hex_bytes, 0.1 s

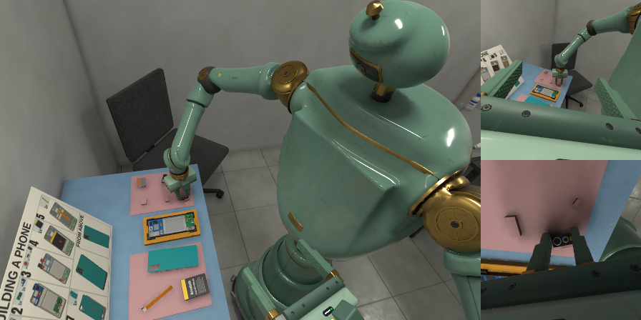R -151 880 680, 4 100 0, 80 -4 60, 29. L 103 443 211, -53 10 84, 85 10 52, 110. Base. Camera 898, 6 70 71, 100 -9 0

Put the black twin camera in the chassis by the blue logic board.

7FF8037C0800800800C5B800800800800800800000800800800
